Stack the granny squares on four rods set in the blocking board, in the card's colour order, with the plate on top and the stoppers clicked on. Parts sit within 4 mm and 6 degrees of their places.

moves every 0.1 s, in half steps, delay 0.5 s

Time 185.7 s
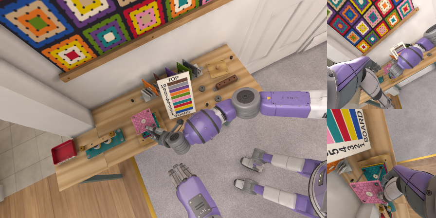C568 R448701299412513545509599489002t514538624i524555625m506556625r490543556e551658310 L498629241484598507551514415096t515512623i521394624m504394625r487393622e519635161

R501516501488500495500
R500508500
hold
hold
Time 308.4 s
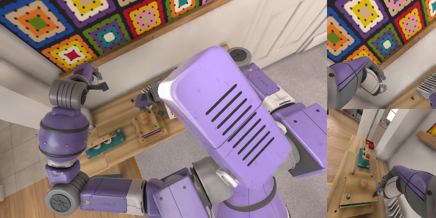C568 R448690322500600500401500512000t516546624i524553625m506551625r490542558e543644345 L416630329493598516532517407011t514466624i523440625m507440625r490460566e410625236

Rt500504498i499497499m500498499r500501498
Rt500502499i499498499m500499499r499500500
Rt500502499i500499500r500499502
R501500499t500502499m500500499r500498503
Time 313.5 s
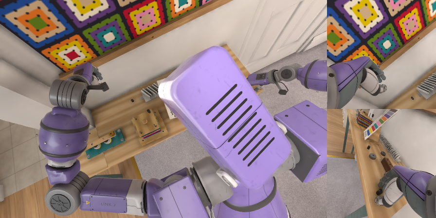C568 R581727356500600500406500534028t515525624i523568626m506569625r490540566e647635307 L416631329493598516532517407011t514466624i523440625m507440625r490460566e410625236

Ri500493500m500495500
Rt500505500i500493500m500495500
Rt500504500i500493500m500495500
Rt500504500i500493500m500495500
Rt500505500i500493500m500494500
Rt500500499i500498499m500494500
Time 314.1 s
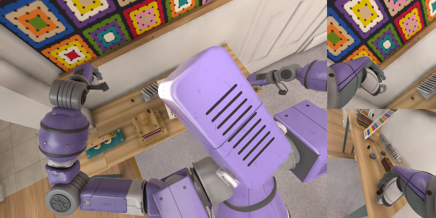C568 R581727356500600500406500534019t515530624i523563626m506564626r490540566e646635307 L416631329493598516532517407011t514466624i523440625m507440625r490460566e410625236

Rt500499500m500494500
Rt501506498i499494498m500499499
Rt501513497i499492498m500499498r500500498
Rr500500497
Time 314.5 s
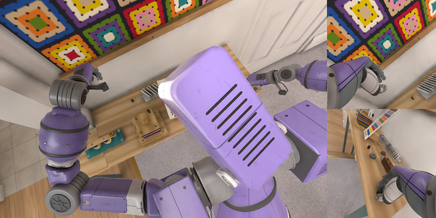C568 R581726356500600500406500534010t515533625i524557627m506559626r490540566e647635307 L416631329493598516532517407011t514466624i523440625m507440625r490460566e410625236

R500498500t501511497m500497498
R500484500t502509498r500500497
R496466499t504509498m500495498r500500497
R474454490499498499500
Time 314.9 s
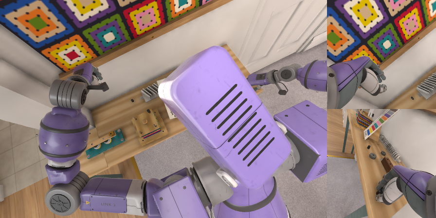C568 R581726356500600500406500534008t515532625i524555626m506556626r490540566e647635307 L416631329493598516532517407011t514466624i523440625m507440625r490460566e410625236

R450452480r500501497
R428456474499496499500t503510497
R414460469497494500500r500501497
R405464463496492499500r500501498
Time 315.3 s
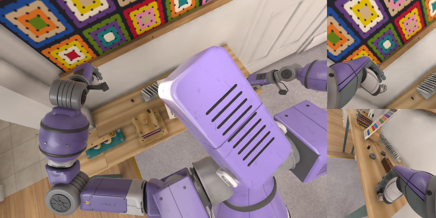C568 R581724356500600500406500534006t513534624i525554626m506557625r490540562e647634306 L416631329493598516532517407011t514466624i523440625m507440625r490460566e410625236

R404468462496492499500t504511497i498493498r500501498
R404472462497494500500
R403472464496494502500r500501499
R403470464494492500500i497492497e444522571
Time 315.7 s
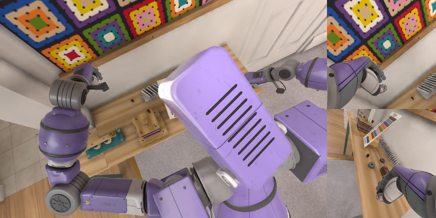C568 R569714351501600499405501532006t514534625i525554626m507556625r490541559e646635308 L416631329493598516532517407011t514466624i523440625m507440625r490460566e410625236

R407470465496492499500e434518573
R405470463497494500500t503512497m499495498e427518572
R404472462497494500500e417518571
R405470461499494501500e409514565
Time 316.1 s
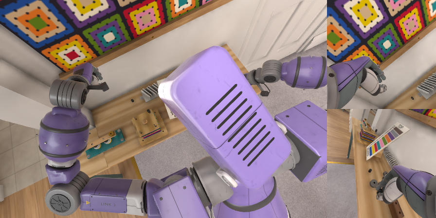C568 R546707342501600496403502526006t515535625i525554627m507556625r490542556e639640321 L416631329493598516532517407011t514466624i523440625m507440625r490460566e410625236

R408470461500496503500t504512496
R406470454501496501500
R408470455501496501500
R407470456503496503500
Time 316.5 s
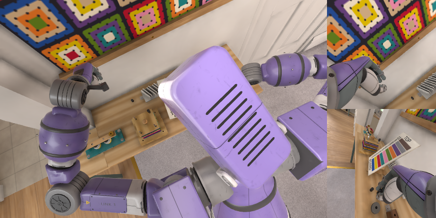C568 R528701335502600494402504521006t514534625i524554626m506556625r490543556e623644336 L416631329493598516532517407011t514466624i523440625m507440625r490460566e410625236

R407472459503496503500e381494528
R405472458503496503500
R408472458
R408472458504498501500
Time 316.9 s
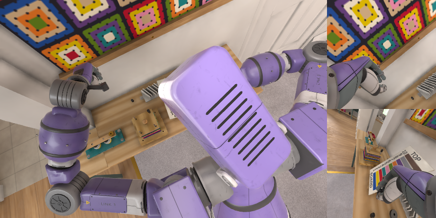C568 R508695326502600495402503518006t515535624i524555626m506556625r490543556e601646348 L416631329493598516532517407011t514466624i523440625m507440625r490460566e410625236

R405474458504496501500
R407476459503496503500e395480484
R407478459503496503500
R421490464
